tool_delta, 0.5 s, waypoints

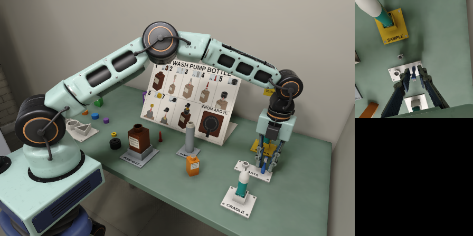R 293 514 569, 0 100 0, 85 1 -53, 26. Base. Camera 563, 0 51 86, 100 0 0

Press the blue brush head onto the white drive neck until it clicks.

R500500500500500500474 B499500500
